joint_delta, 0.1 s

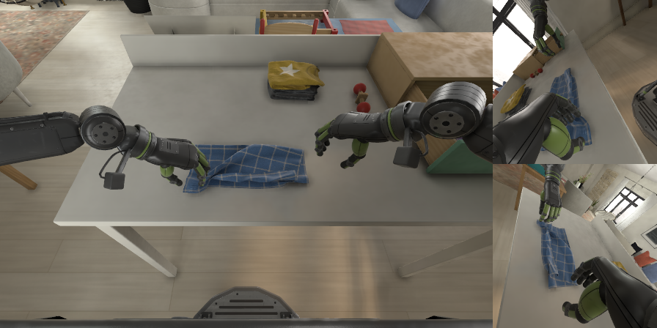R joints 59 70 -59 123 83 -56 -2, 417 -198 964, 5 5 -100, 61 79 7, 42, tips 15 18 125, 21 75 125, 4 76 125, -13 76 122, -27 78 109. L joints 91 59 -108 117 102 -38 -31, 393 138 899, 1 -4 -100, -20 98 -4, 36, tips 12 -21 124, 24 -73 127, 3 -71 126, -13 -70 122, -28 -72 110. Torso joints 419. Base. Head 0 54. Camera 96 0 1378, 59 0 -81, 0 -100 0

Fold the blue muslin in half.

Rt500500500m500500501r500500500l500500500 L496494506494516486470501t501500500i498500498m500499500r500498500l500499500 B500500500
